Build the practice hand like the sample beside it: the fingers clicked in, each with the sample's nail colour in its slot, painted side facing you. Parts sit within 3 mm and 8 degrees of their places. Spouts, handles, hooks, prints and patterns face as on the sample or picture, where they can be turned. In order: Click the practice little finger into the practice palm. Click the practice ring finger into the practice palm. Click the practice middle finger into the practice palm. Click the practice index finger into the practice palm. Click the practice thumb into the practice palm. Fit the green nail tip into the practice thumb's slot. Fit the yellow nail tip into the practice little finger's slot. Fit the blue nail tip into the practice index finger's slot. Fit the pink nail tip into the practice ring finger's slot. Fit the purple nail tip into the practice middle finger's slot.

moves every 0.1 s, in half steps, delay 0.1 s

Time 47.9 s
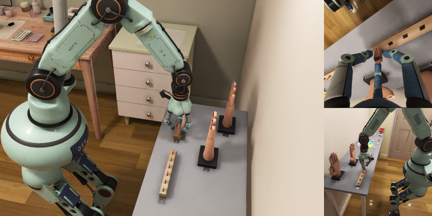C539 R518716485500600500595500531028t500479647i519511646m481511646e462587482

Rt500505500i496498500m504498500
Rt500505500i496498500m504498500
Rt500503500i496497500m504498500
Rt500502498i497498498m503498498
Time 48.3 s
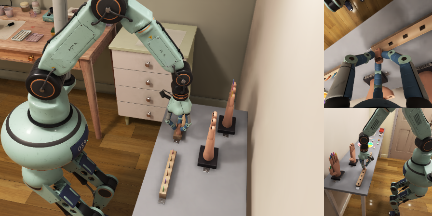C539 R518716485500600500595500531019t500483647i516509647m484509647e462587482

Rt500506496i492495495m508495495
Rt500511494i487493492m513492492
Ri487493493
hold
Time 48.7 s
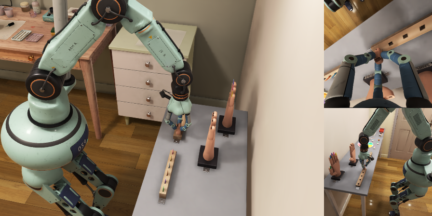C539 R518716485500600500595500531016t500485646i515507646m486509646e462587482

Rt500509496i487495494
hold
Rm512492493
hold
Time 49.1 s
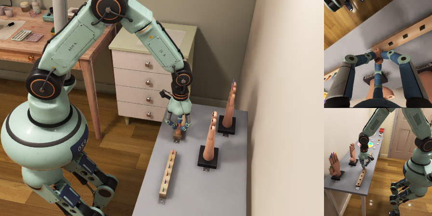C539 R518716485500600500595500531016t500485645i514508646m486509646e462587482

R500498500
R500488500
R500476500
R503470501
R509468499
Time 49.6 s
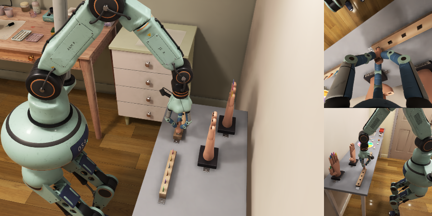C539 R518713485500600500595500531016t500485645i514508646m486509646e460586482

R529464493500502500500
R550458488500504500500i486496493
R567456484500504500500
R577454482500504500500
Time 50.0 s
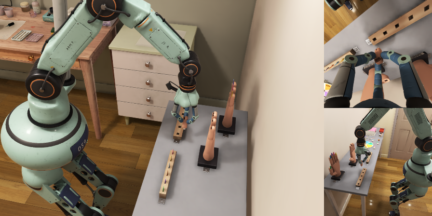C539 R526704484500600500596500529016t500485645i514508646m485509646e459585481

R579456478500504500500
R577460475500506500500
R570462468499506498500
R555468460499504498500
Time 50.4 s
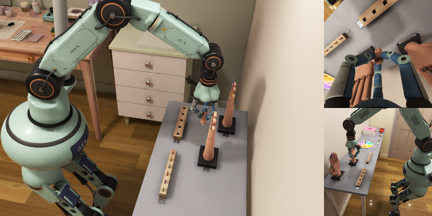C539 R543695478499600500597501525016t500485645i514508646m485509646e465590480

R531480460
R513490465502502499500
R502496482
R499498496499502498500
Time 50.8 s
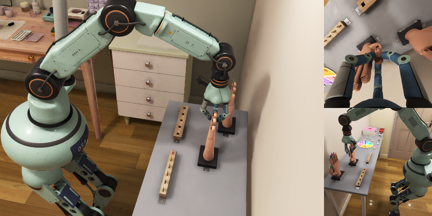C539 R549691470500600500597500523016t500485645i514508646m485509646e469594476

R500500500
hold
R500502500
R498510501
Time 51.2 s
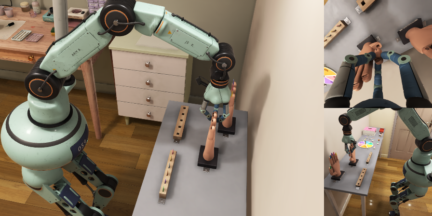C539 R549691470500600500597500523016t500485645i514508646m485509646e469594476

R498520501
R500522500
R500518500
R500516500
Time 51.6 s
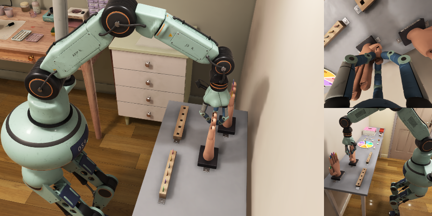C539 R549695470500600500597500523016t500485645i514508646m485509646e470595476

R500516500
hold
R500504500
Rt500508497i486496494m513491493
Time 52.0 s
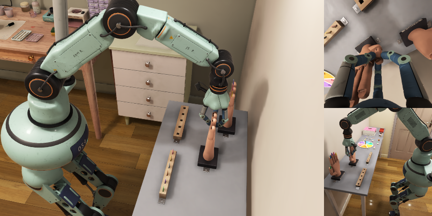C539 R549697470500600500597500523016t500485645i514508646m485509646e470596476

hold
Rt500510496i484495492m516490491
R500508500t500514493i480492488m520488487
R500518500i479492488m521487487
R502524499m521487486
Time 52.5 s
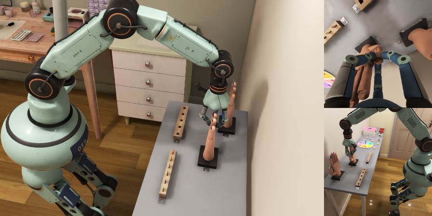C539 R549698470500600500597500523016t500486646i513508646m485509646e471597476

R500528500m520487487
R500538500
R502544499t500515492i482490489m520489489
R502542499
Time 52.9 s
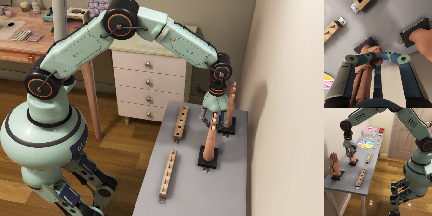C539 R549700471502600500597499523015t500485646i513507644m486507644e471597476

hold
hold
R502528499
R502518499
R501508497
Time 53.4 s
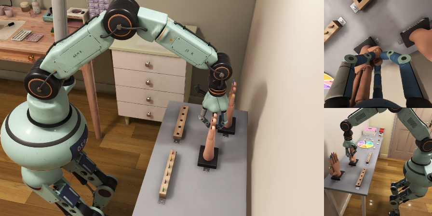C539 R549700471501600499597499522015t500484645i513506643m486507643e472598476

R501502497t500512494i486493493m515493493
R502502499t500504498i495497498m505497498
R502502499t500499500i500500499m499500500
Rt500497500i502501500m498501500
Ri501501499
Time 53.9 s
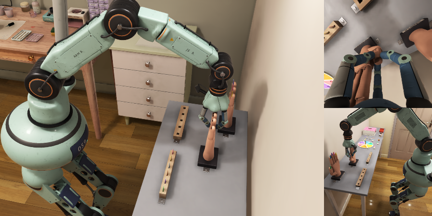C539 R549700471500600500597500522019t500482646i515507644m485508644e471597476

hold
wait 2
R500480500m498500500
R500456500
R498428501
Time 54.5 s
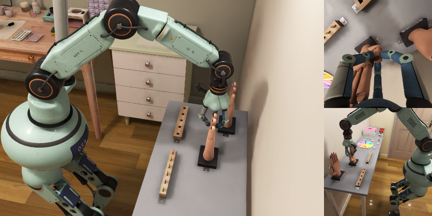C539 R549697471500600500597500523021t500480646i516507643m484509644e471597476

R498410504t500500501i502503503m499502502
R496408515500510500500t500503499i500502501m502501500
R491420526501524502500t500502501i501502503m500501502
R475460520501546502500i498500501m502499501
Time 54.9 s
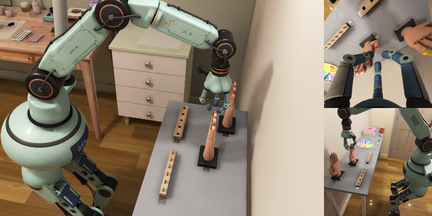C539 R549678473501600500599499517022t500482646i517509645m483510645e465591477

R460502501500566500500
R448524470500576500500t500503499i497498499m503499499
R440532439501580502500t500508496i491495496m509495496
R438534426501578502500t500499500i500500501m500500501
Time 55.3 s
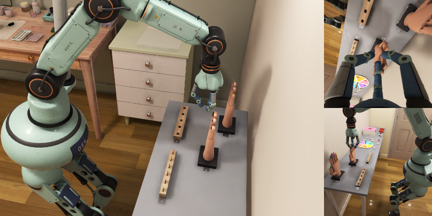C539 R539678470501600500595499467018t500484646i515509646m485509646e459584477

R438536421500576500500t500497501
R440534422500574500500
R439534420500576500500m498501501
R438536421498576501500i501500500
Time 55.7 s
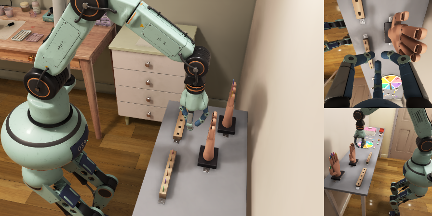C539 R526686452501600500561500420018t500483646i515509647m485509647e452580471

R439536423498574501500
R442538421500576500500
R445544421500576500500
R453552426499576503500
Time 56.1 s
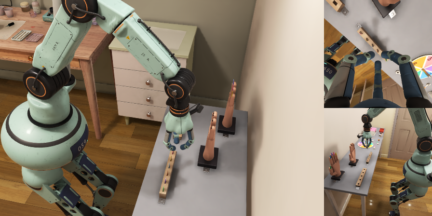C539 R513694435501600500507500400019t500483646i515509647m485509647e448579465

R459558429499578503500
R469566432498576501500
R477566441499568498500
R484554455499552498500
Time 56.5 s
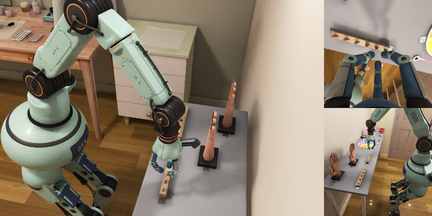C539 R504708420500600500451500413019t500483646i515509647m485509647e451584456

R492538470498534501500
R497520485498518501500
hold
hold
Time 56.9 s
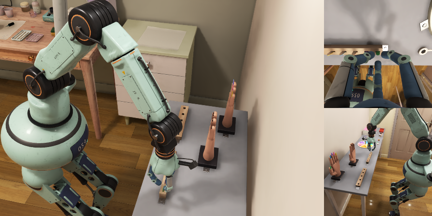C539 R503715414500600500433500426019t500483646i515509647m485509647e455589450

hold
R498512501
R498524501
R498530501
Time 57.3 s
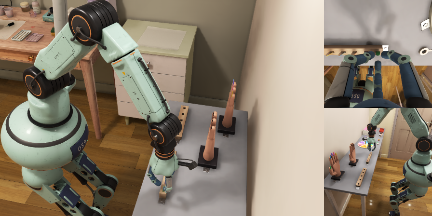C539 R502716414500600500433500426019t500483646i515509647m485509647e455589450

R500526500
R500514500
hold
hold
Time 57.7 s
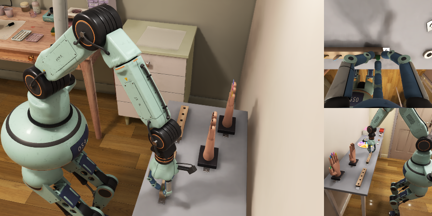C539 R502721414500600500433500426019t500483646i515509647m485509647e457592449

Rt500505500i496498500m505497500
hold
Rt500505500i496498500
Rt500505500i495497500m505497500
Rt500505500i495497500m505497500
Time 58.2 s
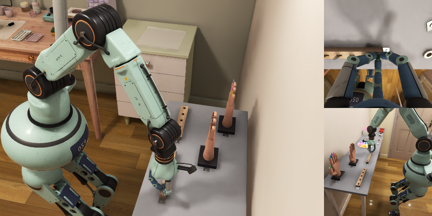C539 R502721414500600500433500426010t500488647i512507647m489506647e457592449

Rt500505500i495497500m505497500
Rt500505500i495497500m505497500
Rt500502499i496498498m504498498
Rt500505497i492496495m509495494
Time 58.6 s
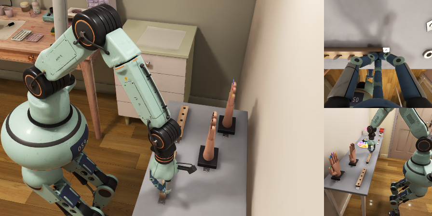C539 R502720414500600500433500426002t500492648i508505648m492505648e457592449

Rt500508495i489494492m513493491
Rt500508495
Rm512493492
hold
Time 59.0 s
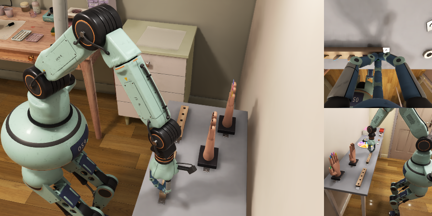C539 R502721414500600500433500426000t500492646i507504646m493504647e457592449

hold
R500488500
R501474502500498500500
R505466511500482500500
R511464524499462498500
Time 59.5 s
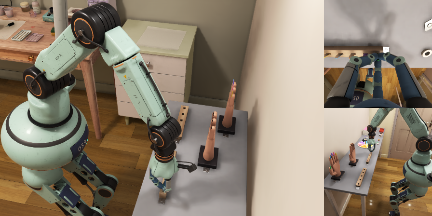C539 R502718414500600500433500425000t500492646i507504646m493504647e456590450

R520466544499442498500
R529466560500428500500
R532468570500420500500
R536470575499418498500
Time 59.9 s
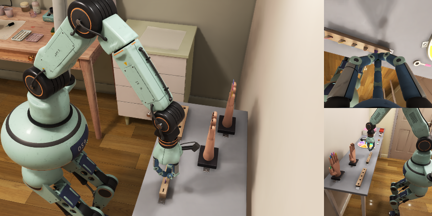C539 R507710423501600499469499405000t500492646i507503646m493504647e454585456

R537470576499420498500
R537470576499418498500
R536470575499420498500
R536470575499420498500
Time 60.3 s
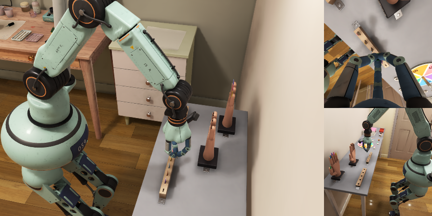C539 R515703440502600499530498405000t500492646i507503646m493504647e453582465

R536472575497420499500
R537470576497418499500
R537470576497418499500
R537472574497420499500
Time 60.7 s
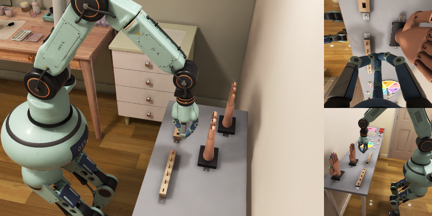C539 R523697457504600498580496440000t500492646i507503646m493504647e452580472

R539472568497420499500
R541474561497418499500
R543478543497420499500i490496494m511493493
R548482525497420499500
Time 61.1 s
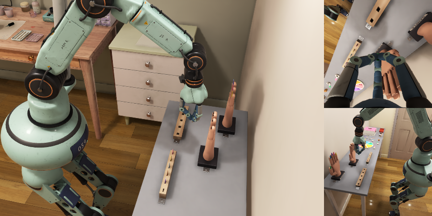C539 R531690472505600498600495499000t500492646i507503646m493504647e454581477

R554486505494420499500
R554492488494424499500
R547496480497436499500
R536498478497454499500
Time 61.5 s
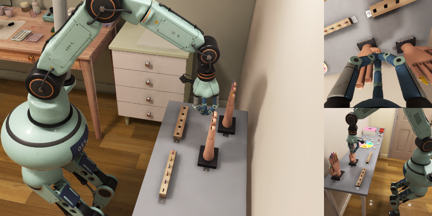C539 R542687474506600498583496556000t500492646i507504646m493504647e460586478

R519498485497474499500
R504500495
hold
hold
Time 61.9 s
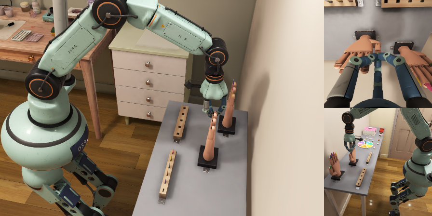C539 R547687471506600498568497573000t500492646i507504646m493504647e464589477

R500506500
R500514500
R502514499
R502512499
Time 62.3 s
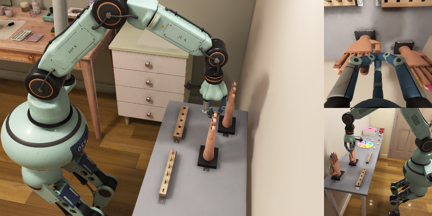C539 R547688471507600498569497573000t500492646i507504646m493504647e464589477

R502512499
R502510499
R502508499
R500510500
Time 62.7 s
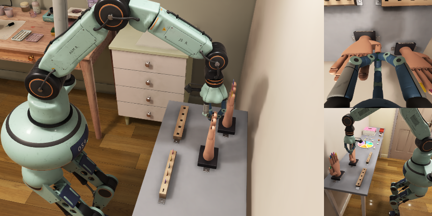C539 R548691471506600498569497573000t500492646i507504646m493504647e465590477

R500510500
R500510500
hold
hold
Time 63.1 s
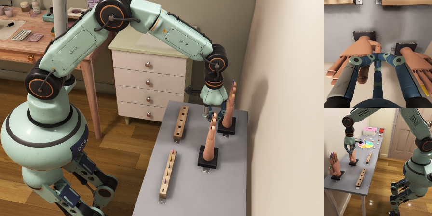C539 R548693471507600498569497573000t500492646i507504646m493504647e466591477

R500504500500500500500
Rt500506497i493498496m509494495
R498502501t500502499i497499499m503498498
Rt500499500i501500500m499501500
Rt500497500i503501500m497502500
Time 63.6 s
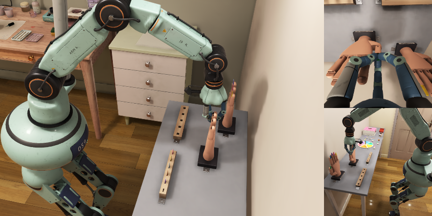C539 R548693471507600498569497573001t500492646i508504646m492504647e465591477

Rt500495500i504503500m496502500
Rt500494500i505504500m494504500
Ri503503500m494504500
Rt500498500m494504500
